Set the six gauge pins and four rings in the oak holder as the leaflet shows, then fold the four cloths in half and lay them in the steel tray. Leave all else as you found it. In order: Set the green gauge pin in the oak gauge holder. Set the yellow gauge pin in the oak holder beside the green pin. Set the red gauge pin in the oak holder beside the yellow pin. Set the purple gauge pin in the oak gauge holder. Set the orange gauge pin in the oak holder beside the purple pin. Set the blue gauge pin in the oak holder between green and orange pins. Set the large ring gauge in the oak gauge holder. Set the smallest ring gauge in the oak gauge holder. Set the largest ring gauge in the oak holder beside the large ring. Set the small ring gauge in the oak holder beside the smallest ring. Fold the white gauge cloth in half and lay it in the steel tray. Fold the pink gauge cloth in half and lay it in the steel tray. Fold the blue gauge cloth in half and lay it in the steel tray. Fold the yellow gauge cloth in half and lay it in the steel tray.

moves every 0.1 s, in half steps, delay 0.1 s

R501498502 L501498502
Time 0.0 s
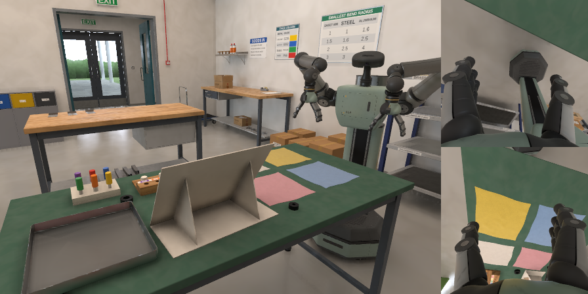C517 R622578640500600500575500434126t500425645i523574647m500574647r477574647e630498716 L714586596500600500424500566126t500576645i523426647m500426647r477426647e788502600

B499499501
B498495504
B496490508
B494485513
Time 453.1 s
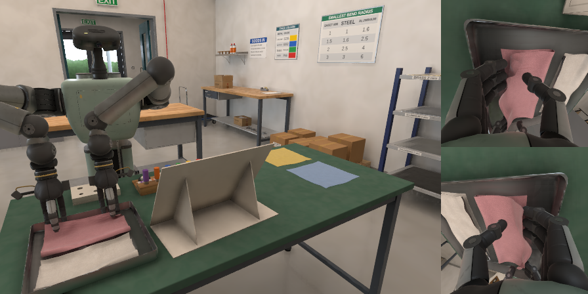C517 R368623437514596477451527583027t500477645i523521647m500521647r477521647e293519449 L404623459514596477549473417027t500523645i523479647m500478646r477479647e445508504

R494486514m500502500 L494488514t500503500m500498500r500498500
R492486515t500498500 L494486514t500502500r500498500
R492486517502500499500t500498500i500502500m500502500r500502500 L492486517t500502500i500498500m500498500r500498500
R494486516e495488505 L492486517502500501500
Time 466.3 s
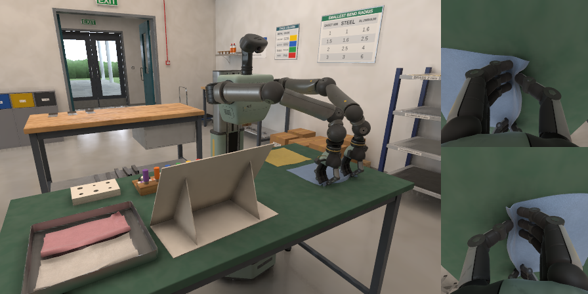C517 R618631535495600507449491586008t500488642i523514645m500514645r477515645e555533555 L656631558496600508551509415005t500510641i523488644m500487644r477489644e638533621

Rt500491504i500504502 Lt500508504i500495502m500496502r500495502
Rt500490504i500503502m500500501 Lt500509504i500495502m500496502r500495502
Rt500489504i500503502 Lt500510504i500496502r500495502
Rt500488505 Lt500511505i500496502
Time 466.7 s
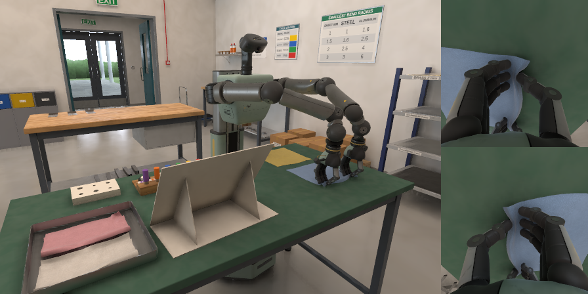C517 R618631535496600508449491586012t500487643i523515646m500516647r477517647e555533555 L656631559496600508551509415010t500513643i523485646m500485646r477485646e637533621

Rt500488505 L499506502t500511504m500497501
Rt500487504 Lt500512504r500497501
Rt500486505i500503501 Lt500512504m500499500r500499500
Rt500486504m500500499r500499499 Lt500513504m500501499r500501499
Rt500494503i500498500m500497499r500497499 Lt500506504i500502500m500503500r500503500
R498508501t500499501i500497499r500498499 L500506500t500502501i500502499m500502499r500502499
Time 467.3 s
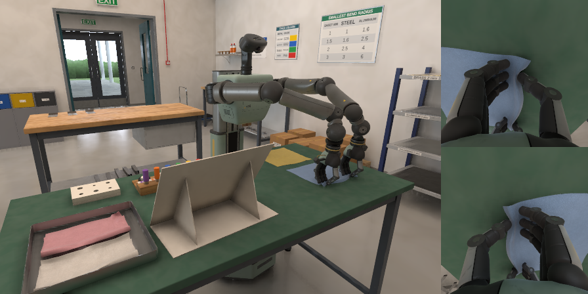C517 R618631535496600508449491586013t500486644i523517647m500516647r477517647e555533555 L656630559496600508551509415014t500514644i523483647m500483647r477483647e637533621

R498506501t500503499i500495498m500496499r500497499 L501506502t500498499i500504498m500503499r500503499
Rt500506498i500493498m500496499r500496499 L499504504t500494498i500507498m500505498r500505498
R495504505t500507498i500494498m500496499r500496499 L496502507t500494498m500505499r500505499
hold
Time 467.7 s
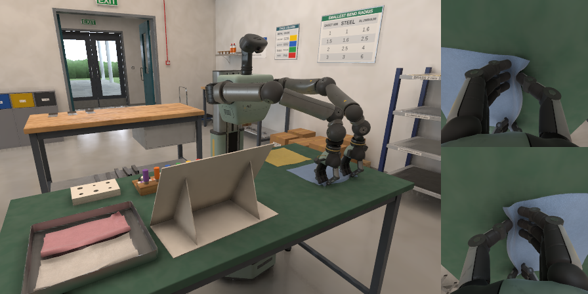C517 R618631535496600508449491586006t500488643i523514646m500512646r477513646e555533555 L656631559496600507551509415008t500512643i523487646m500486646r477486646e638532621

R495500504i500495499m500497499r500497499
R496498501t500503499 L497498503t500497500i500502500m500502500r500502500
R498496501r500498500 L497496503
Rt500503499m500497499 L499494502i500502500
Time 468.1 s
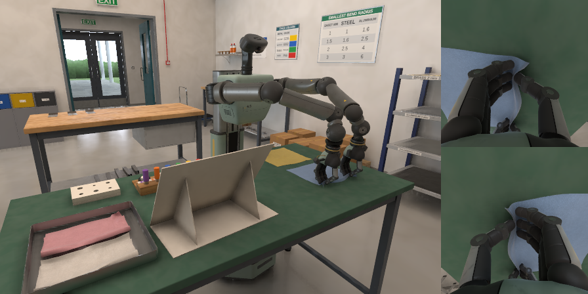C517 R618631536495600508449491586000t500492642i523510645m500511645r477510645e554533554 L656631559496600508551509415001t500508642i523491645m500489645r477490645e638532622

R497494503i500498499r500499500 L499494504t500496499i500502500m500503499r500502500
Ri500498500m500496499r500499500 L497494505i500502500m500504499
R497496503t500504499r500499500
Lt500496499i500502500m500505499r500501500
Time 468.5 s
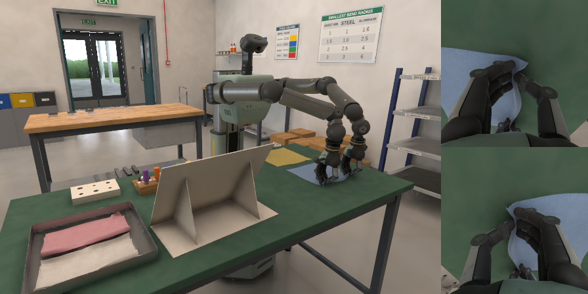C517 R618630536496600508449491586000t500493642i523508645m500511646r477509645e554532554 L656630559496600508551509415000t500507643i523493645m500489646r477492645e639531622

Rr500499500 Lr500501500
Ri500499500m500495499r500498500 Lt500495498
Rt500504498 Li500501500r500502500
Lm500506499
R497494503t500505498i500499500 L497496503t500495498
R497492503m500494498 L497492503i500501499m500506498
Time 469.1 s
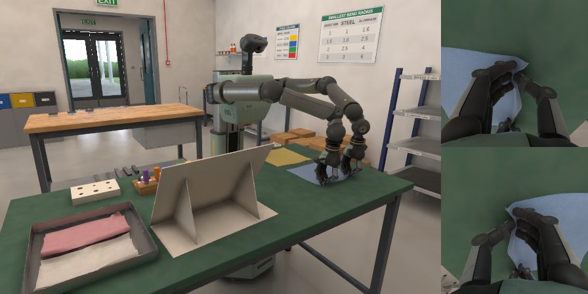C517 R618630536496600508449491586000t500493643i523506645m500511646r477507645e554532554 L656630559496600508551509415000t500507643i523495645m500489647r477494645e639531622

R495488505496500499500 L495488505498500499500t500494498
R494484508495500497500 L491486507495500497500i500501500r500501500
R494480510495500495500i500499500r500499500 L492482508493500496500i500501500m500507498
R494476510493500496500 L492478508493500496500
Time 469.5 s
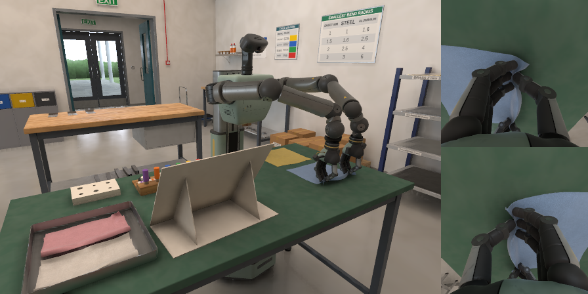C517 R618628537497600505449494586000t500493643i523505645m500511646r477507645e552530553 L655627560497600505551506414000t500506643i523496645m500489647r477495645e641529625

R494472510493500496500 L490472507493500496500i500501500
R494466510493500496500 L491466507493500496500t500494497r500501499
R493458510492500494500 L492460508491500496500i500501500m500508497
R493454510490500494500e480462495 L492454508490500494500
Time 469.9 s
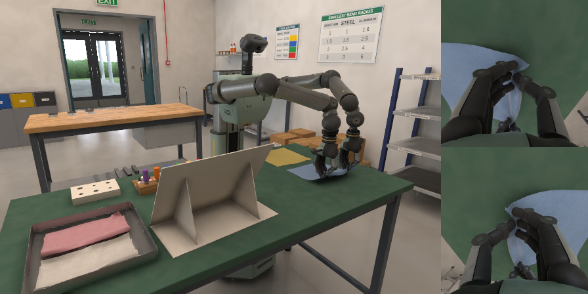C517 R617621538500600499449501586000t500493643i523505645m500511646r477506645e547524550 L653621561501600499551499414000t500506643i523497645m500489647r477496645e646524631

R494452508490500494500 L491452507490500494500
R493456506493500496500 L493456506492500494500
R495468505495500497500 L495466505495500495500
R497478503495500497500 L497478503496500499500
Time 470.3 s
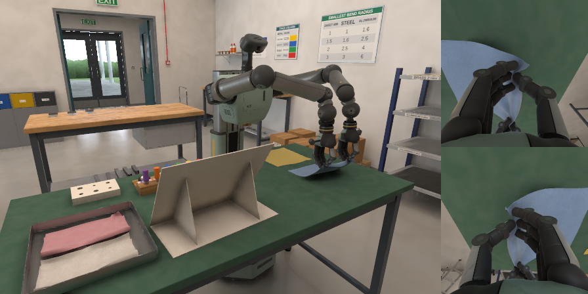C517 R616611540504600493449509586000t500493643i523505645m500511646r477506645e543516549 L652611562505600492551491414000t500506643i523497645m500489647r477496644e650517638

R498488501 L498488501
hold
hold
hold
R497498503 L497498503499500498500
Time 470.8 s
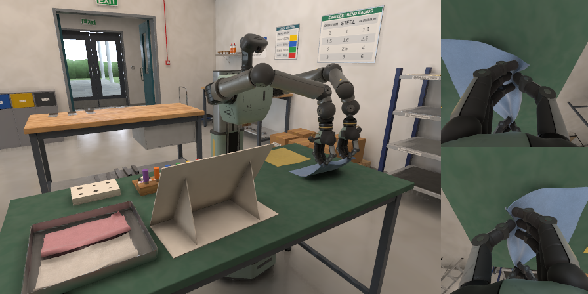C517 R616610540505599491449510585000t500493643i523505645m500511646r477506645e542514548 L652609562505599491551490415000t500506643i523497645m500489647r477496644e651515640

hold
R497494503 L497494503
R495488505498500499500 L495488505
R492478508 L492478508498500499500
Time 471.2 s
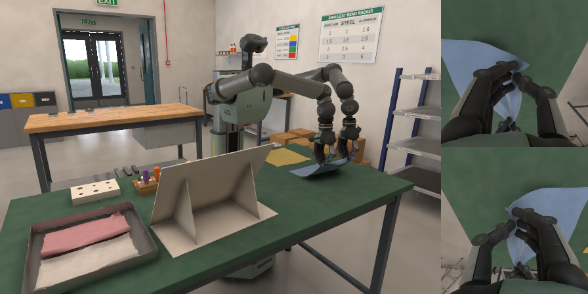C517 R616609540505599491449510585000t500493643i523505645m500511646r477506645e541514548 L652609562506599491551489415000t500506643i523497645m500489647r477496644e651515640

R487466514497500497500 L489466513495500497500
R485454519495500495500 L485454519495500495500
R481446522493498496500 L479446522495500495500
R479442522493498496500 L480442524493498496500
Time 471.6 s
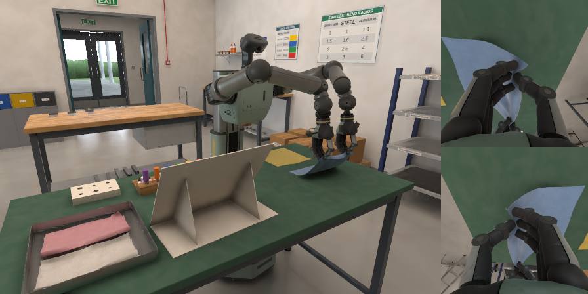C517 R614603543508599488449514585000t500493643i523505645m500511646r477506645e538509548 L650603565508599488551486415000t500506643i523497645m500489647r477496644e652511645

R477440523495500495500e474458505 L478440525493498496500e500464531
R476440525495500495500e473444516 L476440525495500495500
R476440525493500496500e472446518 L476440525495500495500
R475448523493498496500e474462511 L476448525495498495500
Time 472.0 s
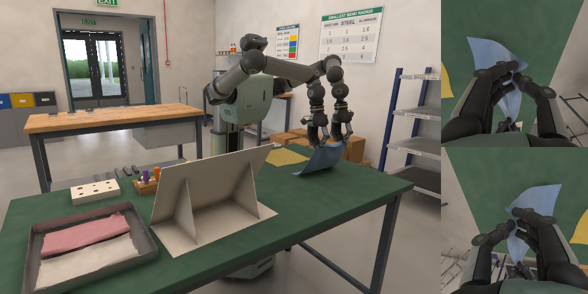C517 R610589548512598483449521584000t500493643i523505645m500511646r477506645e531499549 L646589570512598483550479416000t500506643i523497645m500489647r477496644e653502653

R477454523495498495500 L478454525495498495500e489462526
R476460519496498495500 L475462522495498495500e486460523
R473466516497498497500 L470466521497498497500e488472516
R469470515495498497500e470466512 L466468518497498497500e493480510
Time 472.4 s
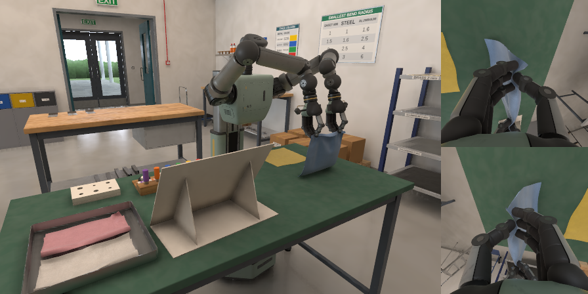C517 R605579552516596479449526582000t500493643i523505645m500511646r477506645e524491551 L641579575516596478551473418000t500506643i523497645m500489647r477496644e651495659

R463472515495498497500e465462516 L461470517495498497500e488476508
R458470514495496497500e458470507 L453468517495496497500e475462509
R453470511496494499500 L447470517498494499500e472464504
R450472508496494499500 L446472513498494499500e477474498
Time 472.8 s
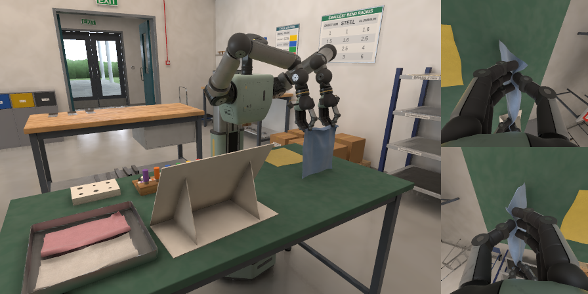C517 R598573555518595475448531580000t500493643i523505645m500511646r477506645e516484553 L633573579518595475552469420000t500506643i523497645m500489647r477496644e648488663

R448474506495496497500 L444474514495496497500e479478498
R450474506495496497500 L446476513495496497500
R450476506496494499500 L447476513496494499500
R452478505498494499500 L449478510496494499500e473476493
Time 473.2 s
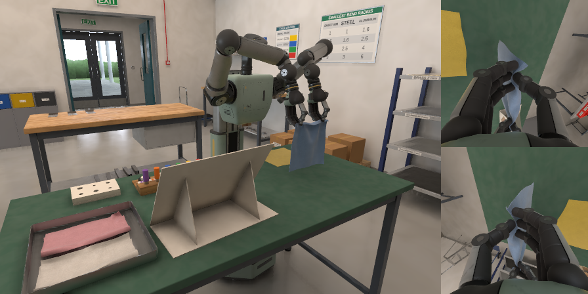C517 R585566557522594472445535576000t500493643i523505645m500511646r477506645e501480553 L619566582521594473555465424000t500506643i523497645m500489647r477496644e641481662

R457480504498496499500e454490505 L453482509498496499500e464468498
R461484503496496501500e459482518 L457484508498496499500e465470500
R468486505496496501500e466482518 L465486508e474480497
R476488505 L475488507498498501500
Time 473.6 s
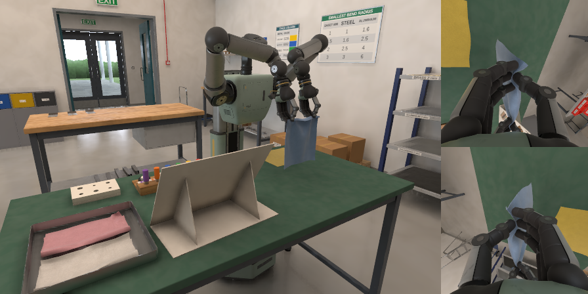C517 R577563557523593471443537573000t500493643i523505645m500511646r477506645e493478554 L610563583523593471557463427000t500506643i523497645m500489647r477496644e635476662

R484492502 L483492505
R490496501500500500500 L490496503
hold
hold
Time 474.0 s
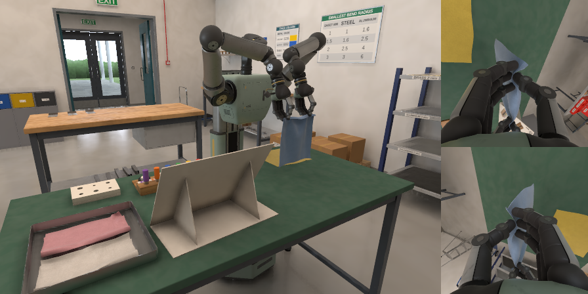C517 R573561557523593471442537573000t500493643i523505645m500511646r477506645e488477555 L606561584523593471558462427000t500506643i523497645m500489647r477496644e633474661

L499498502
hold
hold
hold
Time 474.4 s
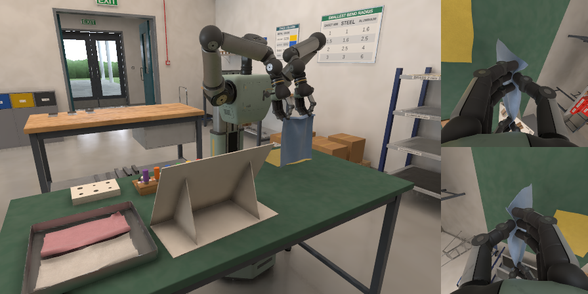C517 R573561557523593471442537573000t500493643i523505645m500511646r477506645e488477555 L606561584523593471558462427000t500506643i523497645m500489647r477496644e633474661

R501500504
R503500503
hold
hold
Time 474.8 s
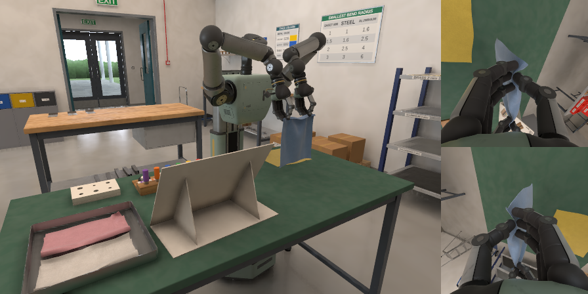C517 R573562557523593471442537573000t500493643i523505645m500511646r477506645e489477555 L606561584523593471558462427000t500506643i523497645m500489647r477496644e633474661

hold
hold
hold
R499498502
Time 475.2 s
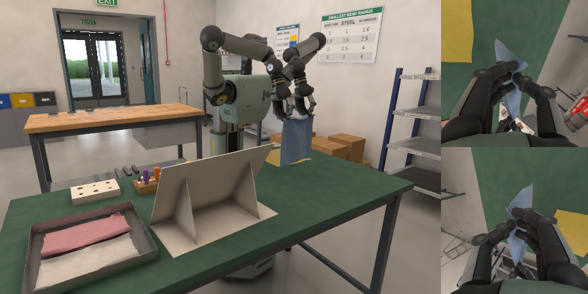C517 R574562557523593471442537573000t500493643i523505645m500511646r477506645e489477555 L606561584523593471558462427000t500506643i523497645m500489647r477496644e633474661

hold
hold
hold
hold
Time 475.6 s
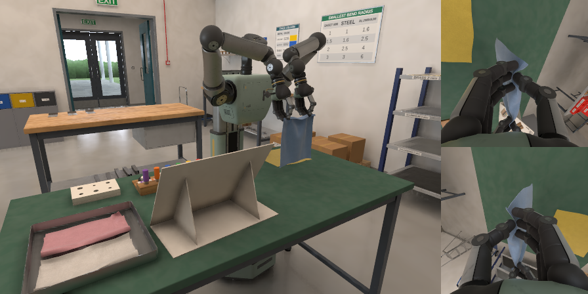C517 R574561557523593471442537573000t500493643i523505645m500511646r477506645e489477555 L606561584523593471558462427000t500506643i523497645m500489647r477496644e633474661

hold
hold
hold
hold
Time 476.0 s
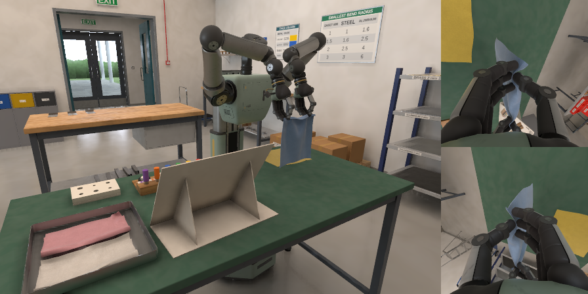C517 R574561557523593471442537573000t500493643i523505645m500511646r477506645e489477555 L606561584523593471558462427000t500506643i523497645m500489647r477496644e633474661

hold
hold
hold
hold
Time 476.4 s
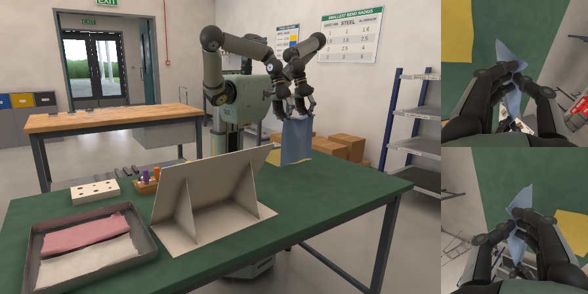C517 R574561557523593471442537573000t500493643i523505645m500511646r477506645e489477555 L606561584523593471558462427000t500506643i523497645m500489647r477496644e633474661

hold
hold
hold
B500499500
B500495499
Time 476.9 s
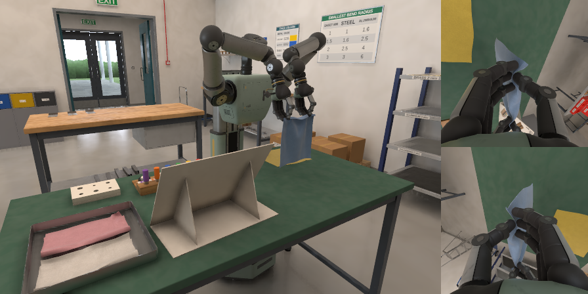C517 R574561557523593471442537573000t500493643i523505645m500511646r477506645e489477555 L606561584523593471558462427000t500506643i523497645m500489647r477496644e633474661

B500489498
B499483497
B499477495
L494498500499498498500 B499472494
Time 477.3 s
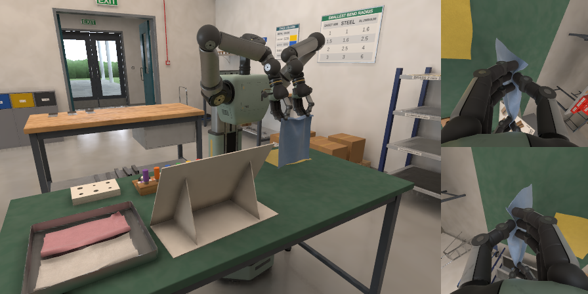C517 R569561554523593470443537573000t500493643i523505645m500511646r477506645e485477553 L602561580523593470557463427000t500506643i523497645m500489647r477496644e629474658

B499467493
L498498501500500500500 B499461492
B498457491
B498453490
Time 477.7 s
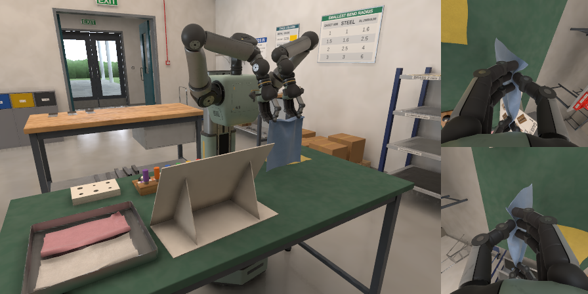C517 R553561543522593470444537574000t500493643i523505645m500511646r477506645e471477545 L587561569523593470556462426000t500506643i523497645m500489647r477496644e617474647

B498448489
B498444489
B498441488
B498438487
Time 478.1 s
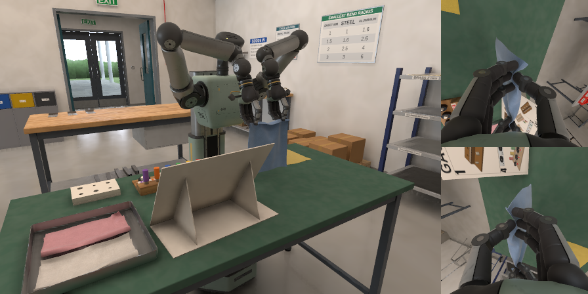C517 R530561529521593469447537576000t500493643i523505645m500511646r477506645e449477534 L565561553522593469553462424000t500506643i523497645m500489647r477496644e598474631

B497437487
B497434487
B497432486
B497431485
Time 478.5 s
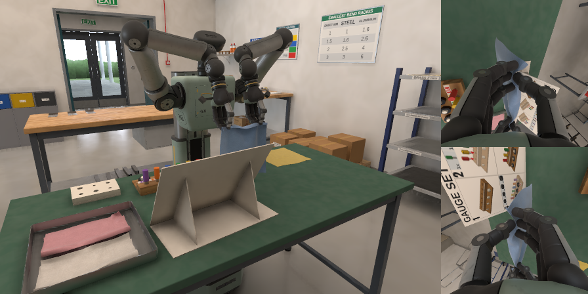C517 R497561509520593468451537578000t500493643i523505645m500511646r477506645e413477517 L532561532520593468550462422000t500506643i523497645m500489647r477496644e567474606

L499500502 B497428485
B497428485
B497428485
B497430486
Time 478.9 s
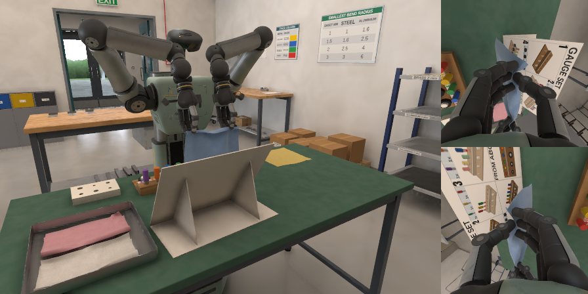C517 R468562494519593468454537580000t500493643i523505645m500511646r477506645e388477506 L504561515519593467546462420000t500506643i523497645m500489647r477496644e546474590

B497431486
B497432486
B497435486
B497437487
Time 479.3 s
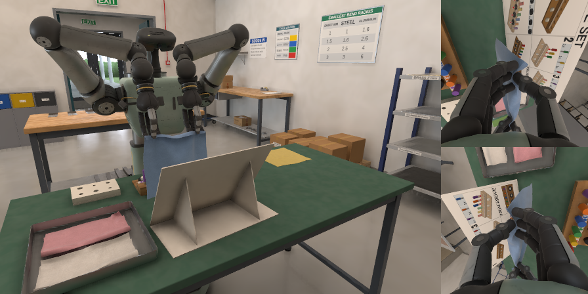C517 R435561479517593467458537582000t500493643i523505645m500511646r477506645e356477494 L472561498518593467543462418000t500506643i523497645m500489647r477496644e517474571

B498439488
B498442488
B498445488
B498450490
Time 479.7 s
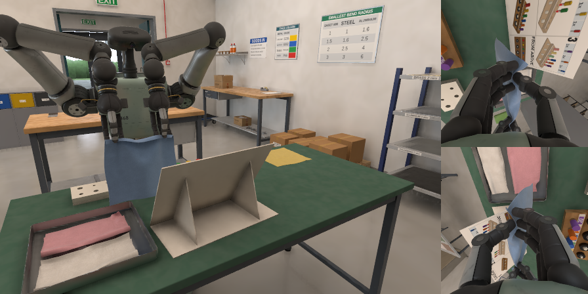C517 R404562465516593466461537584000t500493643i523505645m500511646r477506645e321477483 L442561483516593466539462416000t500506643i523497645m500489647r477496644e486474552

B498453491
B498458491
B499464492
B499470494
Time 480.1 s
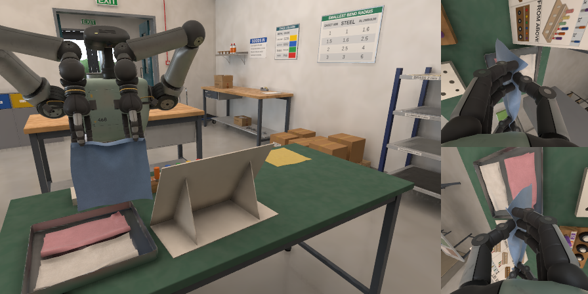C517 R385562458515593466463537585000t500493643i523505645m500511646r477506645e305477479 L423561475515593466537462415000t500506643i523497645m500489647r477496644e471474544

R505498505498500501500 B499474495
R503498503 B499479496
B500484497
B500490498
